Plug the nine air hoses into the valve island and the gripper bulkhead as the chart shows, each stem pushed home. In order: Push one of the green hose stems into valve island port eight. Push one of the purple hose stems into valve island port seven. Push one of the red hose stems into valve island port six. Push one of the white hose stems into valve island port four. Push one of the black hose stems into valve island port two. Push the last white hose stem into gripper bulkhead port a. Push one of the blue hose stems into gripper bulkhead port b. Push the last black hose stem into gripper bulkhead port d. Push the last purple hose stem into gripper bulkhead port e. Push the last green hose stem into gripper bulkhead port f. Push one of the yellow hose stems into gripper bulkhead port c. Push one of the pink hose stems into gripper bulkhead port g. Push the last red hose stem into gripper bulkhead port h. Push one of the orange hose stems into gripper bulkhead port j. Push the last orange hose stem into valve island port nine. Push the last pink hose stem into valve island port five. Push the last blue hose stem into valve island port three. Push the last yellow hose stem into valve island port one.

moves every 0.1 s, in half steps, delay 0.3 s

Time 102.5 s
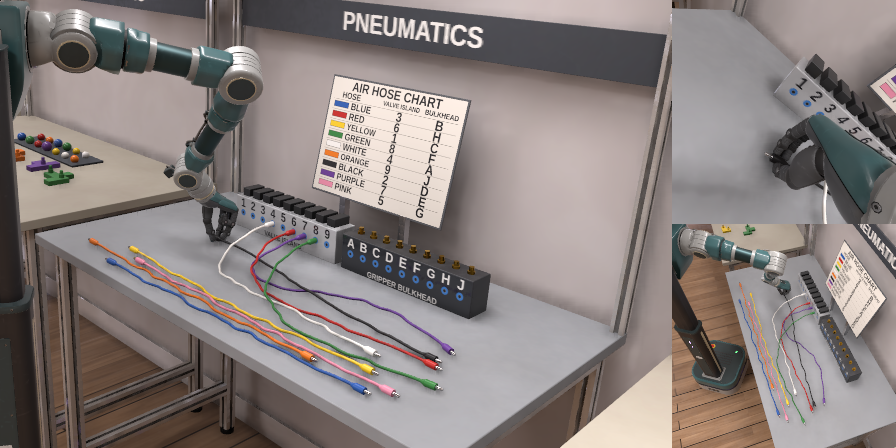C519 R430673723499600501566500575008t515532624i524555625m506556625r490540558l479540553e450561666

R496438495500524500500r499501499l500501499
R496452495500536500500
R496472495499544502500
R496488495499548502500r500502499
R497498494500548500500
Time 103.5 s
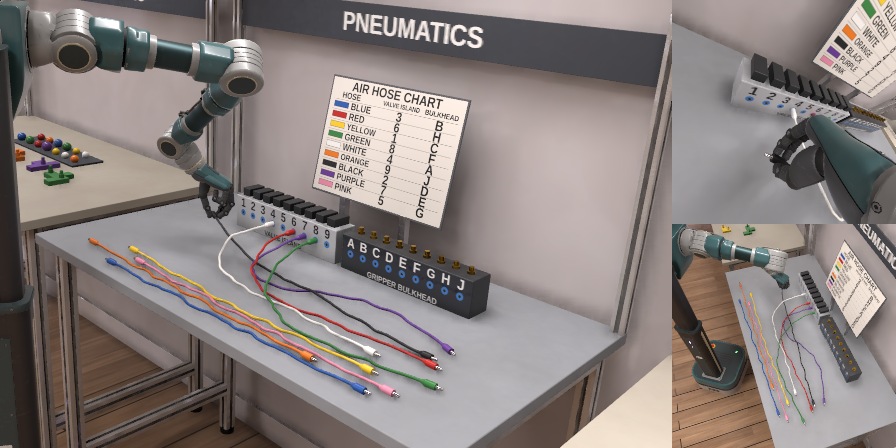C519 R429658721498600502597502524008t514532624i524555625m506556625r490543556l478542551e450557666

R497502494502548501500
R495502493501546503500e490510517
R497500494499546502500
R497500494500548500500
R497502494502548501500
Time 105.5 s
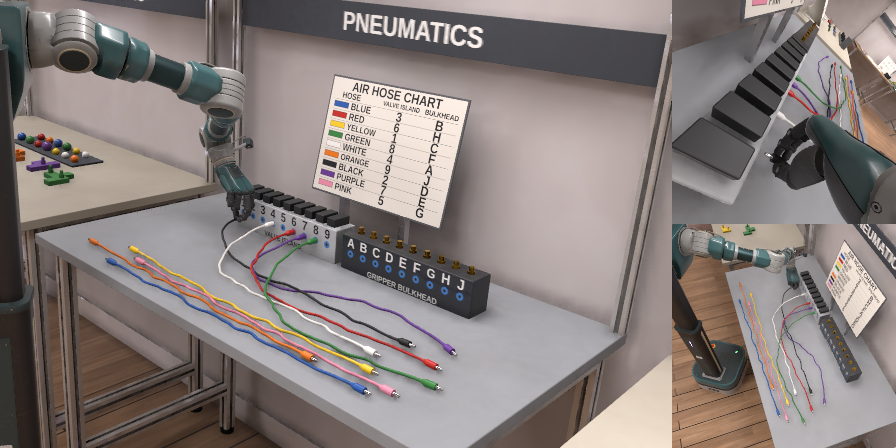C519 R443664736496600505572506430008t515532624i523555625m506556625r490543556l478542551e439574681

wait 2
R507500504
R515502511500502500500
R516502513
R510500510
R508498507503500499500
R505496503
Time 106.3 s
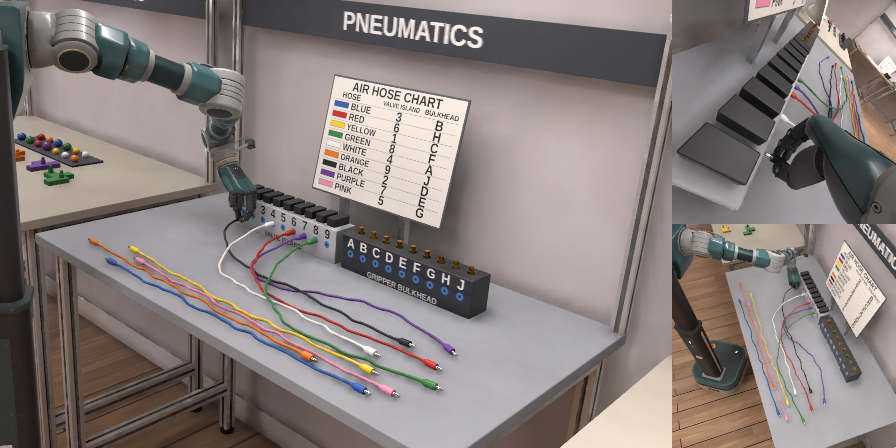C519 R445665738496600504571506430008t515532624i523555625m506556625r490543556l478542551e438574681

R504496500
R500498500
hold
hold
R502496501
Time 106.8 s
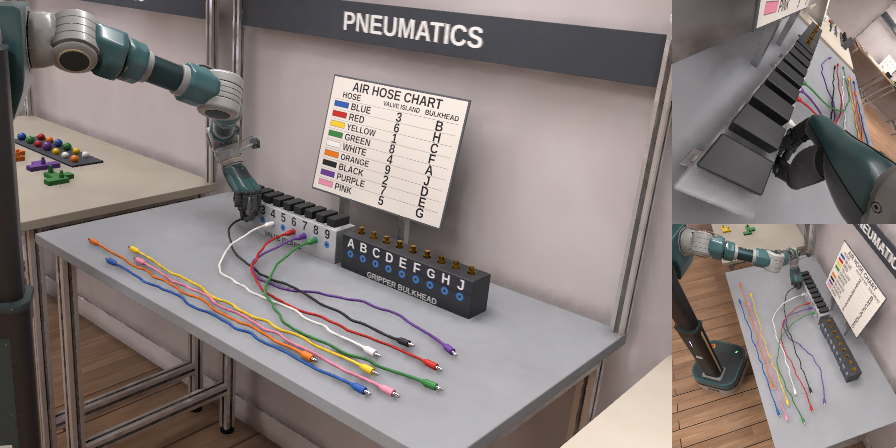C519 R447665740496600505571507430008t515532624i523555625m506556625r490543556l478542551e437575682

R504496505
hold
hold
hold
R504496509505504496500t505524491i498486494m500488494
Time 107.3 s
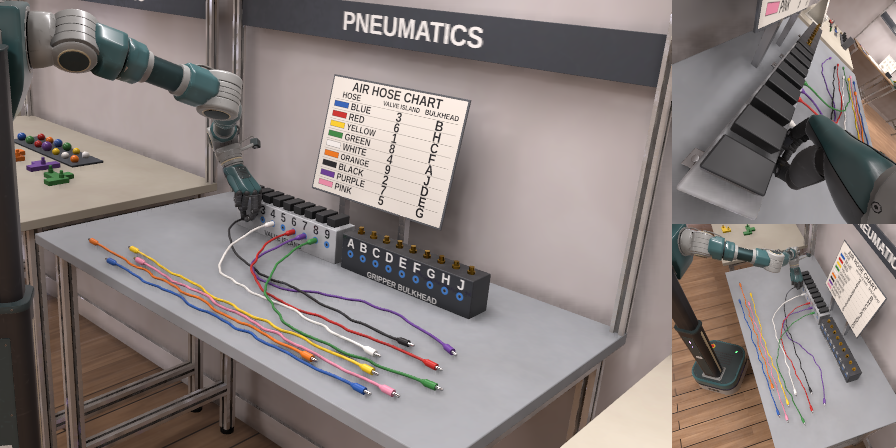C519 R448665740496600505571507430008t514532624i523555625m506556625r490543556l478542551e436575683

R507496516507508492500t506526490
Ri497485494
R504496509m498487494
hold
R502496508503500499500
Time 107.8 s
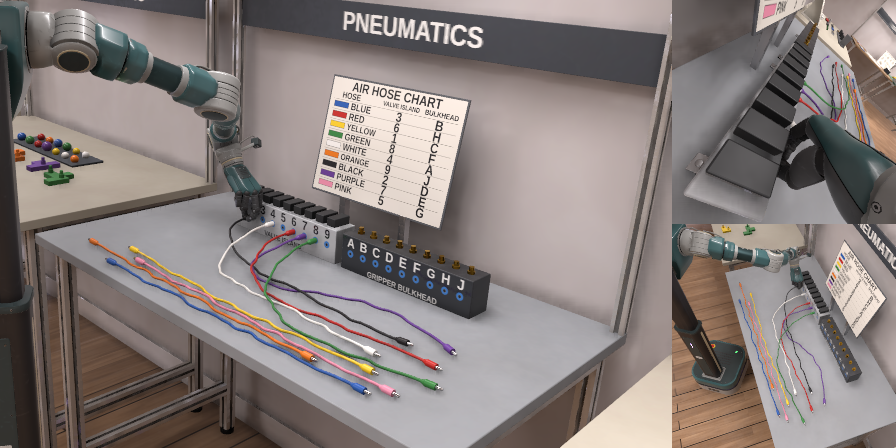C519 R448665741499600507569506428008t513533624i525554625m508556625r490543556l478542551e435576684

Rt506520493i496489495m498491495
R501498503499496502500t502507499i498496499m499497499
R497498496497492505500t500499500i500501500m501500500
R490502492497490505500t500499500i501501500m501501500
R484504489498490503500t500499499i501502499m501502499
Rt500498499i500502499m500503499
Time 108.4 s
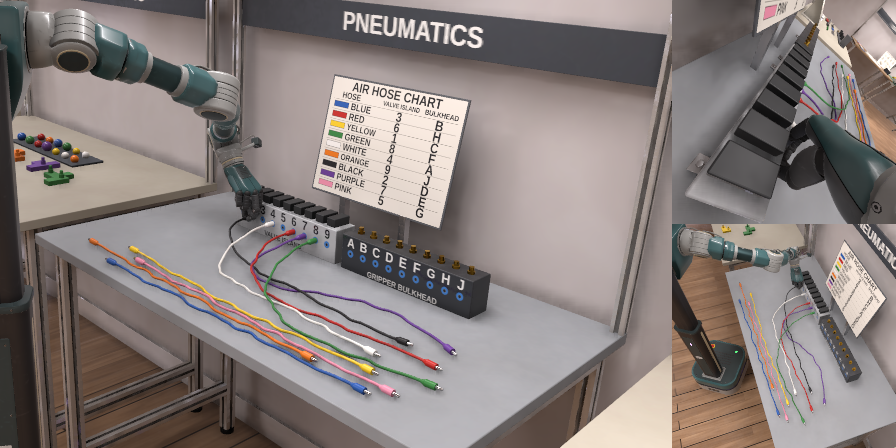C519 R449665741498600506570506429009t513531625i524555626m507556625r490543556l478542551e435576684

R492500493500498500500t500496500i500502500m500504500
Rt500498500i500502499
hold
Rt502505500i498497500m498497500r500497510l501497509
Rt502506500i498497501m498495500
